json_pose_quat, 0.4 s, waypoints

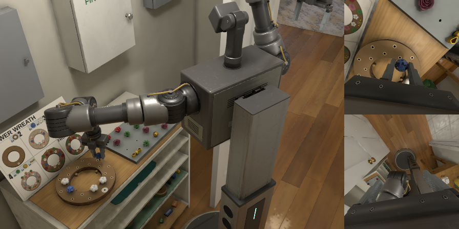R 29 -371 1487, 2 11 -99, -100 -7 -3, 110. L 385 467 938, 0 0 -100, -73 -68 0, 33. Base. Camera -736 764 2031, 67 -42 -62, -55 -83 -3
{"right": {"position": [0.029, -0.371, 1.487], "rotation": [0.045, -0.730, 0.681, 0.029], "gripper": 0.110}, "left": {"position": [0.385, 0.467, 0.938], "rotation": [0.002, 0.916, -0.401, -0.001], "gripper": 0.033}, "base": [0.000, 0.000, 0.000]}

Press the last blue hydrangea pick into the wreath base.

{"right": {"position": [0.030, -0.372, 1.486]}, "left": {"position": [0.383, 0.476, 0.917], "rotation": [-0.001, 0.916, -0.400, -0.001], "gripper": 0.000}}
